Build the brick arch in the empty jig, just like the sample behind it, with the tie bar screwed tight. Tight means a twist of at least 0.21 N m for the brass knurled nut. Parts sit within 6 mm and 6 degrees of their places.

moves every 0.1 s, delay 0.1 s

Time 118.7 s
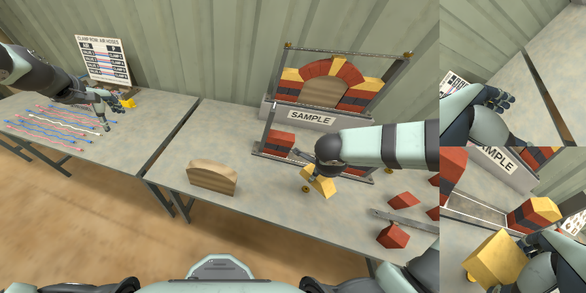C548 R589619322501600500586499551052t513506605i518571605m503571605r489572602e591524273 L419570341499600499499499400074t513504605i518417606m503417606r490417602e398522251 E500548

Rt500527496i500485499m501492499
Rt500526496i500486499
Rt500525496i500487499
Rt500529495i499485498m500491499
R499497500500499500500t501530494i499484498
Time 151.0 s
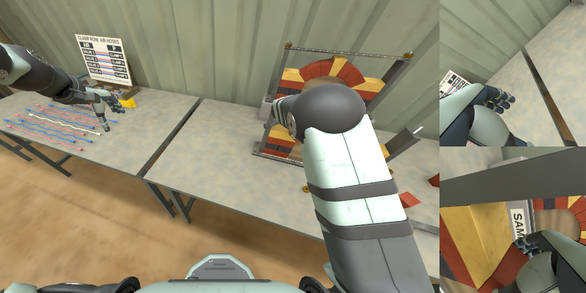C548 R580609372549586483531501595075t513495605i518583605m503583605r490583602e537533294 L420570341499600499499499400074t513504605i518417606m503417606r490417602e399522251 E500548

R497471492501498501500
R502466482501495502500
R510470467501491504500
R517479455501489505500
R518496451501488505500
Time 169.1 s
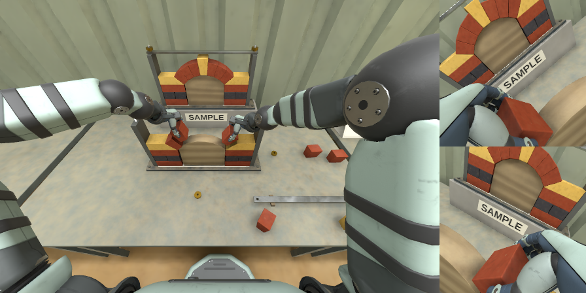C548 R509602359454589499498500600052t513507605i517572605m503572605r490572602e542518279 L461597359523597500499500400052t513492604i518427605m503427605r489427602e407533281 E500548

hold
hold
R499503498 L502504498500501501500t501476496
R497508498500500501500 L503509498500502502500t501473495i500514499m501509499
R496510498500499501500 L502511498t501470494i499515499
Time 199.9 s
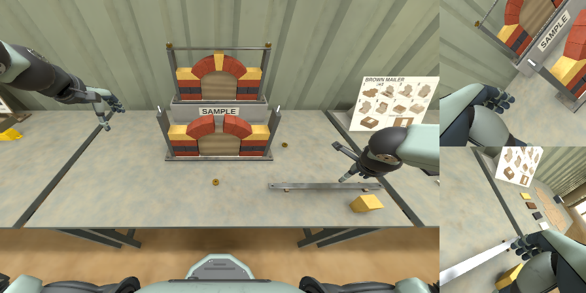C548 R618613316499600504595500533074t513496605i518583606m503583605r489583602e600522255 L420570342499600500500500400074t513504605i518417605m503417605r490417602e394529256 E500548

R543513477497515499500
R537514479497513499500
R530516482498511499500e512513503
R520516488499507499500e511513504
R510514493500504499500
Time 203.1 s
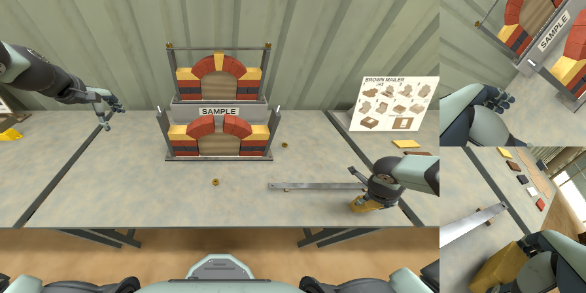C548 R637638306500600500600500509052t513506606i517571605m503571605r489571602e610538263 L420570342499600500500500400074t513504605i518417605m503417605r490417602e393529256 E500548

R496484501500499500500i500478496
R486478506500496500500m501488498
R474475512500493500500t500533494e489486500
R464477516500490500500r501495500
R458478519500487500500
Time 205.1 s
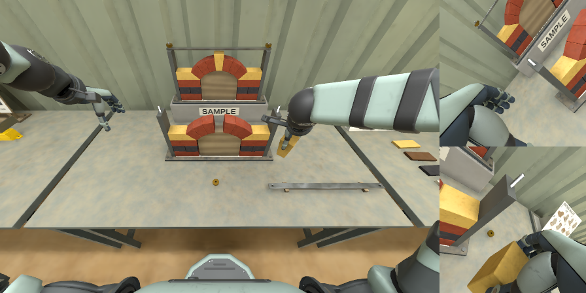C548 R555594346501600500557499582052t513505605i518570605m504570605r490570602e567513271 L420570342499600500500500400074t513504605i518417605m503417605r490417602e394529256 E500548

R459477520500486501500
R459477521501486501500
R458478521501487500500
R458479520500487500500
R458480520500487500500
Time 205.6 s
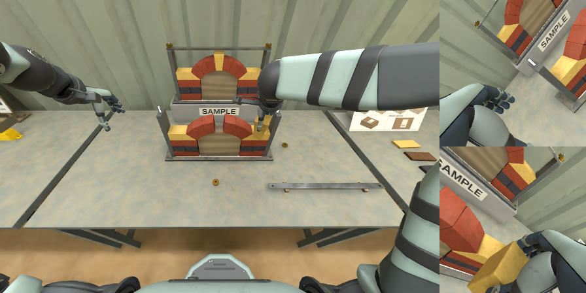C548 R531582358501600500534500594052t513505605i518570605m504570605r490570602e554513275 L420570342499600500500500400074t513504605i518417605m503417605r490417602e394529256 E500548

R458482520501487500500
R458483521501487501500t499533494
R457486522500487501500
R458490521500487500500
R462498518501488500500
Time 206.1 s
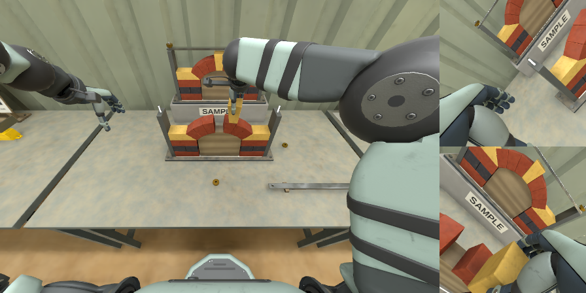C548 R507575370501600499509501600052t512505605i518569605m504570605r490570602e538521282 L420570342499600500500500400074t513504605i518417605m503417605r490417602e394529256 E500548

R469506514501490501500
R482511509501494501500
R493512504501497500500
R499507500
R501502498
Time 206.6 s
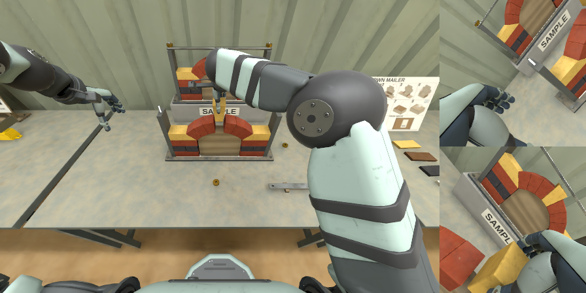C548 R497581375501600500498500600052t512505605i518569605m504570605r490570602e532527287 L420570341499600500500500400074t513504605i518417605m503417605r490417602e394528256 E500548

hold
hold
hold
Rt502534494
R503498498
R504498497
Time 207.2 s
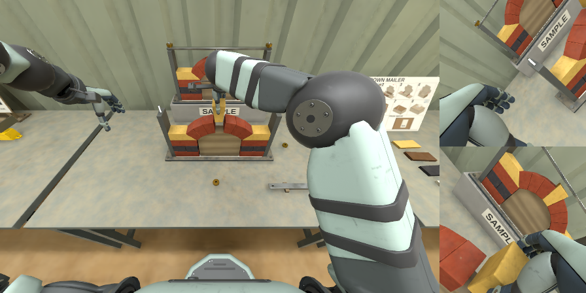C548 R497581375501600500498500600052t512505605i518569605m504570605r490570602e533527287 L420570341499600500500500400074t513504605i518417605m503417605r490417602e394529256 E500548

hold
hold
hold
R500505498500499500500
R500511497500498500500
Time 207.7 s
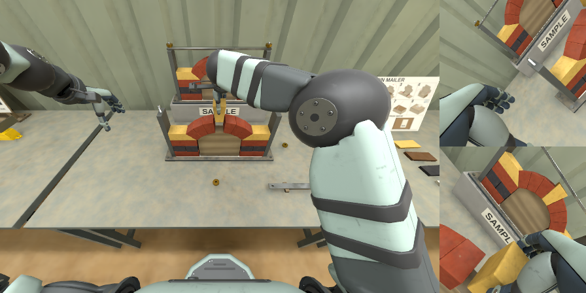C548 R497581374501600500498500600052t512505605i518569605m504570605r490570602e533527287 L420570341499600500500500400074t513504605i518417605m503417605r490417602e394529256 E500548

R501515497
R502515498
R502515498
R501515498
R501512498
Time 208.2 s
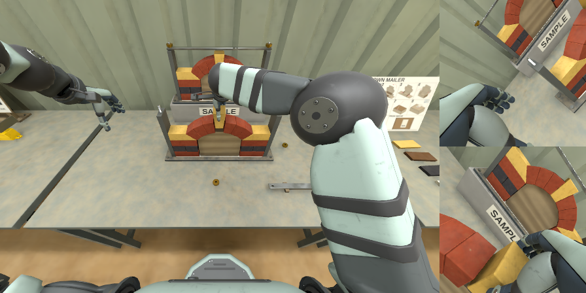C548 R497590374501600500497500600052t512505605i518569605m504570605r490570602e535528289 L420570341499600500500500400074t513504605i518417605m503417605r490417602e394529256 E500548

R501509498t501526497i500485498m500492499r500496500
R501505499t500509500i500495500m500497500r500499500
R501503498t500499500i500501500m500501500r500501500
hold
Ri500501500m500501500r500501500
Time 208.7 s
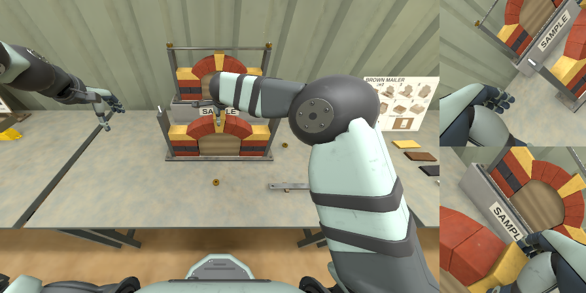C548 R497594374501600501497499600055t513503605i518571605m504571605r490571602e535529290 L420570341499600500500500400074t513504605i518417605m503417605r490417602e394529256 E500548

Rt500500501i500501500m500501500r500501500
Rt500498500i500503500m500503500r500503500
Rt500493500i500509500m500509500r500509500
R502500499t500490498i500511500m500511500r500511500
Rt500491498m500508500
R502500499t500496499
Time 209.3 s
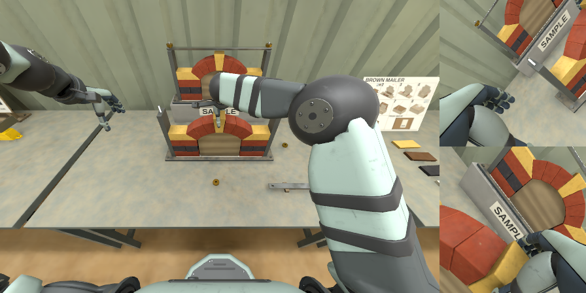C548 R497595374501600500497500600076t512493604i518582605m504582606r490582603e535529290 L420570342499600500500500400074t513504605i518417605m503417605r490417602e394529256 E500548

Rt501500500
Rt500502501
Rt500503501
Rt500503501
Rt500503500
Lt500502500i501498500m501499500r500506500
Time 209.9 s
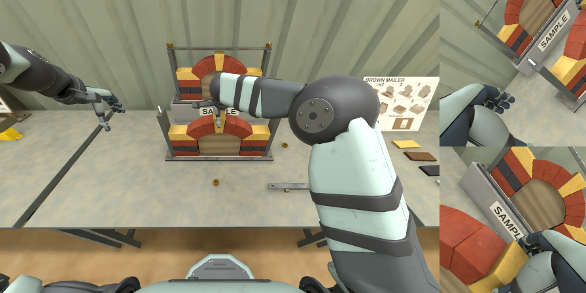C548 R497595374501600500497500600075t513495605i518583605m504582606r490583602e535529290 L420570342499600500500500400074t513504605i518417605m503417605r490417602e394529256 E500548

Lt500504499i502496499m501497500r500530494
Lt500506499i502495499m502494500r501546474
Lt500505499i502495499m502494500r502542460
Lr502522460
hold
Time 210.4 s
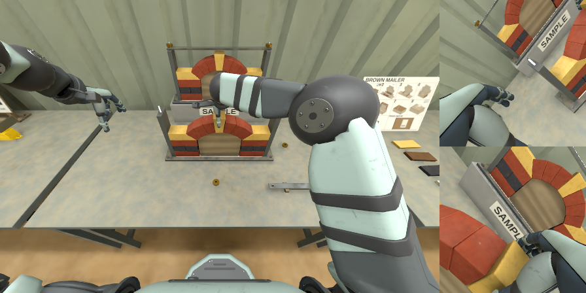C548 R497595374501600500497500600074t513496604i518583605m504582606r490583602e535529290 L420570342499600500500500400080t512510603i520410604m505411606r491466566e394529256 E500548

hold
Lr500500497
R501494499t500504500i499496500m500497500r500497500 L506502499t500497501i500504501m500503500
R501485499t500507500i499493500m500494500r500494500 L513507498t500494501i500507501m500507500
R506477495t500510500i500490500m500490500r500491500 L523513498t500491501i500510501m500510500
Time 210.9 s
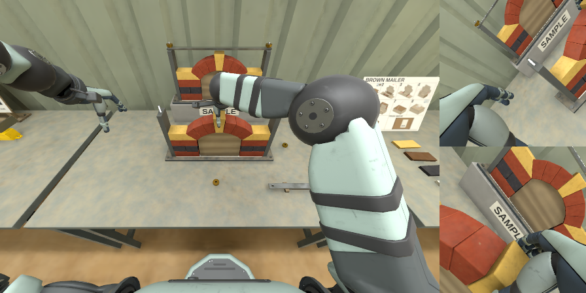C548 R497593374501600500497500600070t513498605i518581605m504581606r490582602e535529289 L421571342499600500500500400080t512509604i520413605m506412605r492467556e394529256 E500548

R516472490t500511500i500490500m500489500r500489500 L532518498t500489500i500510500m500511500
R528478483t500504500i500498500m500499500r500494500 L539522498t500489500i500510500m500511500
R538490477t500509500i500496500m500498500r500495500e535481487 L544525499t500489500i500511500m500511500
R543502474t500501500i500498500m500498500r500499500 L545526499t500496500i500502500m500502500r500500499
R543510474t500503500i500496500m500495500r500497500 L545526499t501484499i499508500m500507499r500500498
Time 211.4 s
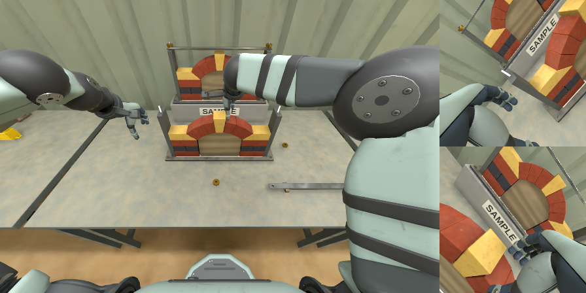C548 R510583366501600501497499600050t513510605i518572605m504573606r490571602e551518282 L441583342499600500500500400052t513494605i520429605m505428606r492467556e401526265 E500548

R541516475t500504500m500498500 L543526499t500498500i500502500m500502500r500500499
R539521476t501517497i500491499m500496499 L543526499t500496500m500503500
R538524477t500499500i500499500m500499500 L544527499t500503500i500501500m500501500r500500501e531500530
R537527478500501500500t500496500m500499500 L544526499
R537529480i500503500 L543526499t500501500i500501500
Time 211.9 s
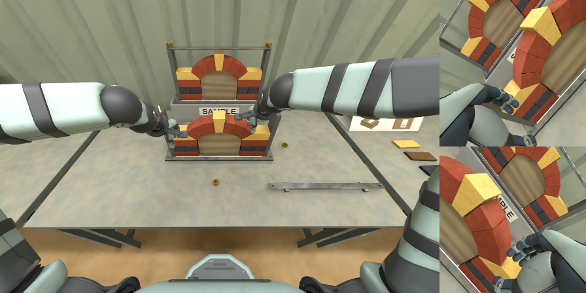C548 R532594354501600501497499600036t513518604i518565605m504568605r490568602e570516275 L464598341499600500500500400044t513488604i520432605m505431605r492467555e417524280 E500548

R537530481i500501500 L543527499
R537530483 L543526498
R538530485 L543526498
R538530487e533518499 L543526499
R538529489e533521499 L543526499
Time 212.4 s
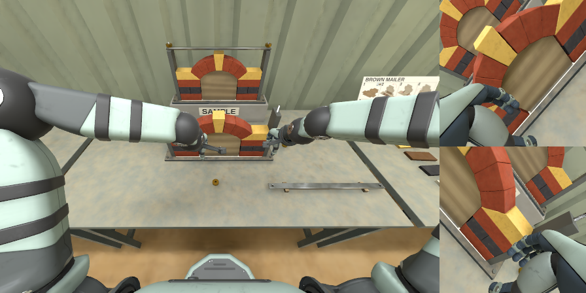C548 R555613345501600501497499600044t513511604i518568605m504568605r490568602e587522273 L491615341499600500500500400044t513489604i520432605m505432605r492467556e441528292 E500548

R540529491499501500500 L542526499
R541528494 L542526499
R540526495 L540526499e541525510
R539524496 L538525498e538527507
R533521497 L534521498
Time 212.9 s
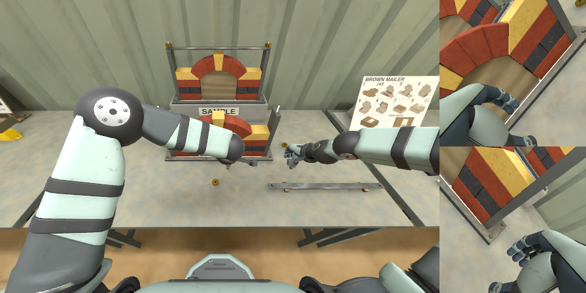C548 R575627342501600500498500600044t513511604i518567605m504568605r490568602e603534269 L512629341499600500500500400044t513489604i520432605m505432605r492467556e465541298 E500548

R525516498 L526516499
R516509499 L516510499
R506503499 L505504499
hold
hold
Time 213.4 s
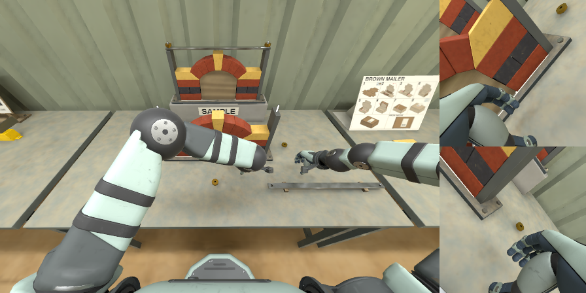C548 R586633342501600500498500600044t513511604i518567605m504568605r490568602e607538268 L522635341499600500499500400044t513489604i520432605m505432605r492467556e473545297 E500548

hold
hold
hold
R497498499
hold
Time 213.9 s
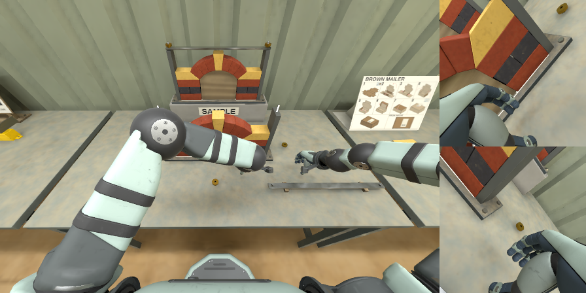C548 R585633342501600500498500600044t513511604i518567605m504568605r490568602e607538268 L522635341499600500499500400044t513489604i520432605m505432605r492467556e473545297 E500548

hold
L499499499
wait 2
Rt500499500i500502500
Rt500493501i501508501m500504500r500492497
Rt500486501i502516501m501512501r500474485
Rt500481499i502516500m501518500r501467469
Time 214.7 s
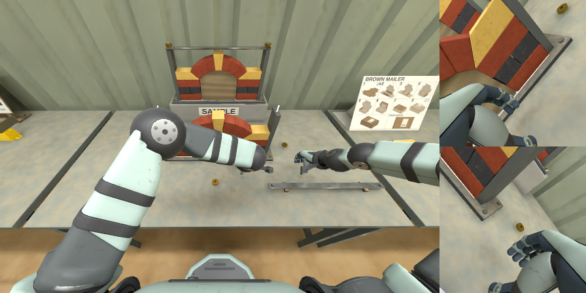C548 R585633342501600500498500600056t513505605i518576607m504572606r490559599e607538268 L522635341499600500499500400044t513489604i520432605m505432605r492467556e473545297 E500548

Rt500484498i502514498m502518500r502474460
Ri501507498m501511499r502489467
hold
hold
hold
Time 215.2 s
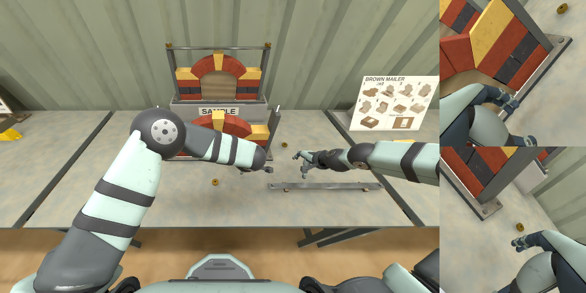C548 R585633342501600500498500600080t513490603i520589604m505589606r492534557e607538268 L522635341499600500499500400044t513489604i520432605m505432605r492467556e473545297 E500548

B499497500
B497489500
R500499499 B494478500
B492469500
B490461500
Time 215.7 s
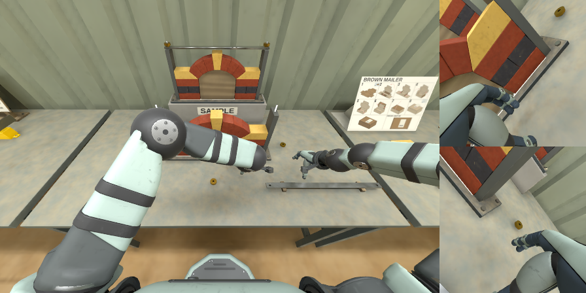C548 R586633342501600500498500600080t513489603i520589604m505589605r492534556e611538267 L523635341500600500499500400044t513489604i520432605m505432605r492467556e477545296 E500548

B488455499
B487450500
B487447500
B487447500
B487449499
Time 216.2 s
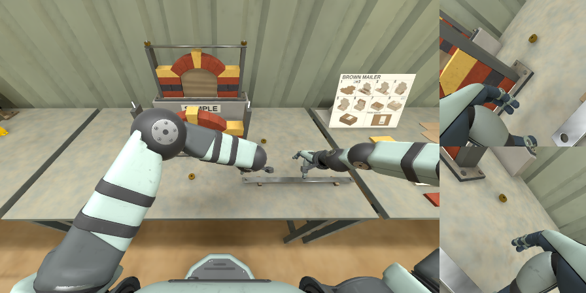C548 R585633342501600501498499600080t513489603i520589604m505589605r492534556e610538268 L523635341499600500499500400044t513489604i520432605m505432605r492467556e476545297 E500548

B488453499
B489458500
B491465500
B493474500
B496484500
